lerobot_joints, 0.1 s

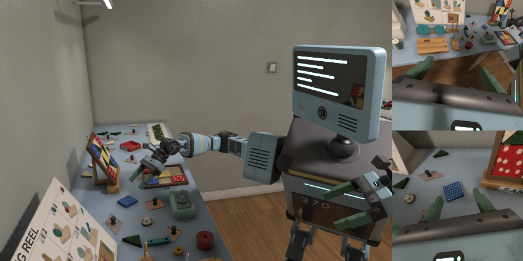R joints -38 44 83 110 -91 43 -10, 307 -716 65, 78 -25 -58, -31 -95 0, 71. L joints 107 28 -34 136 -97 84 29, 391 18 249, 27 -80 -54, -94 -34 3, 110. Torso joints 257. Base. Camera 1061 41 637, -81 -50 -31, -53 85 0
{"right_j1.pos": -38.2, "right_j2.pos": 44.5, "right_j3.pos": 82.7, "right_j4.pos": 110.1, "right_j5.pos": -90.5, "right_j6.pos": 43.0, "right_j7.pos": -10.2, "right_grip.pos": 65, "left_j1.pos": 107.4, "left_j2.pos": 27.9, "left_j3.pos": -33.8, "left_j4.pos": 136.3, "left_j5.pos": -96.7, "left_j6.pos": 84.5, "left_j7.pos": 29.3, "left_grip.pos": 100, "t1.pos": 256.8, "forward.pos": 0.0, "left.pos": 0.0, "turn_left.pos": 0.0}

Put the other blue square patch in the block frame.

{"right_j1.pos": -35.4, "right_j2.pos": 48.9, "right_j3.pos": 79.6, "right_j4.pos": 105.6, "right_j5.pos": -84.9, "right_j6.pos": 43.9, "right_j7.pos": -19.0, "right_grip.pos": 65, "left_j1.pos": 107.4, "left_j2.pos": 27.9, "left_j3.pos": -33.8, "left_j4.pos": 136.3, "left_j5.pos": -96.7, "left_j6.pos": 84.5, "left_j7.pos": 29.3, "left_grip.pos": 100, "t1.pos": 256.7, "forward.pos": -0.1, "left.pos": -0.2, "turn_left.pos": 0.0}
